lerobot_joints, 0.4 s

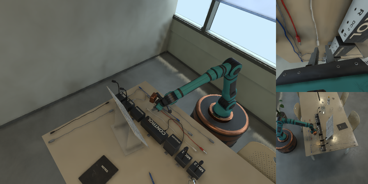R joints 7 23 87 -30 56 70, 914 -191 834, 24 -44 -87, 89 46 1, 22. Base. Camera 1573 468 1929, -42 -57 -71, -84 53 7
{"j1.pos": 6.6, "j2.pos": 22.5, "j3.pos": 86.8, "j4.pos": -29.6, "j5.pos": 56.0, "j6.pos": 69.7, "grip.pos": 20, "forward.pos": 0.0, "left.pos": 0.0, "turn_left.pos": 0.0}

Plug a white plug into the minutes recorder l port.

{"j1.pos": 7.8, "j2.pos": 24.4, "j3.pos": 85.0, "j4.pos": -31.1, "j5.pos": 60.4, "j6.pos": 78.3, "grip.pos": 20, "forward.pos": 0.1, "left.pos": 0.0, "turn_left.pos": 0.0}
